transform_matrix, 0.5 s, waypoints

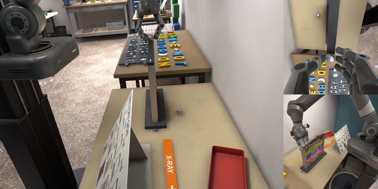R 437 398 342, 0 0 -100, -99 -14 0, 30, tips 0 -28 176, 30 23 178, 0 26 179, -30 24 177. Base. Camera 610 -715 623, -19 86 -48, 98 17 -9
matrix: 0.142 -0.990 0.004 0.437 -0.990 -0.142 -0.001 0.398 0.001 -0.004 -1.000 0.342; gripper: 0.030; thumb: 0.000 -0.028 0.176; index: 0.030 0.023 0.178; middle: 0.000 0.026 0.179; ring: -0.030 0.024 0.177
base: 0.000 0.000 0.000

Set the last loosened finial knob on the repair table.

matrix: -0.104 -0.995 0.004 0.437 -0.995 0.104 -0.001 0.398 0.001 -0.004 -1.000 0.343; gripper: 0.038; thumb: 0.000 -0.032 0.176; index: 0.030 0.030 0.178; middle: 0.000 0.031 0.179; ring: -0.030 0.029 0.178
